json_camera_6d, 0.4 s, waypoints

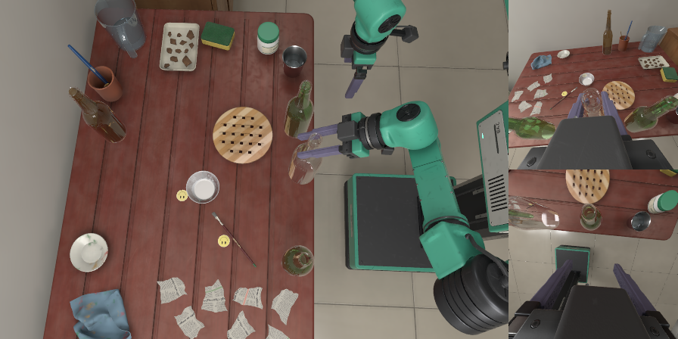R 218 -214 869, 1 26 97, 4 -97 26, 80. L 107 -51 818, -78 13 61, 5 -96 26, 30. Camera 1080, -1 -26 -97
{"right": {"position": [0.218, -0.214, 0.869], "rotation": [-0.999, -0.035, 0.020, 0.039, -0.966, 0.257], "gripper": 0.080}, "left": {"position": [0.107, -0.051, 0.818], "rotation": [-0.624, -0.232, -0.747, 0.046, -0.964, 0.260], "gripper": 0.030}}

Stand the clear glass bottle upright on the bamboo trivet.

{"right": {"position": [0.217, -0.214, 0.870], "rotation": [-0.999, -0.035, 0.020, 0.039, -0.966, 0.256], "gripper": 0.080}, "left": {"position": [-0.007, -0.148, 0.854], "rotation": [-0.562, -0.462, -0.686, 0.440, -0.869, 0.226], "gripper": 0.000}}
